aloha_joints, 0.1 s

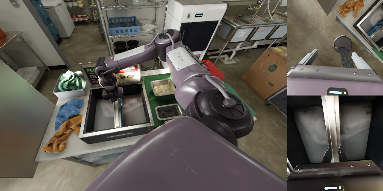R joints 92 42 -111 90 -71 1 -4, 507 -227 146, 0 -1 -100, -60 -80 1, 20. L joints 1 147 32 114 -81 62 137, 365 252 535, 0 0 -100, 0 -100 0, 110. Torso joints 925. Base. Head -47 52. Camera 108 -55 729, 42 -45 -79, -73 -68 0
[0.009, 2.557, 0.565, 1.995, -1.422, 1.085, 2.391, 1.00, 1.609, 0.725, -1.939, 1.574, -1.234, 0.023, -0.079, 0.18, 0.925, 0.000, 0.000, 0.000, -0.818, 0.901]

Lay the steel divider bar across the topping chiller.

[0.008, 2.557, 0.565, 1.995, -1.422, 1.085, 2.391, 1.00, 1.596, 0.721, -1.941, 1.564, -1.223, 0.017, -0.084, 0.00, 0.925, 0.000, 0.000, -0.001, -0.818, 0.901]
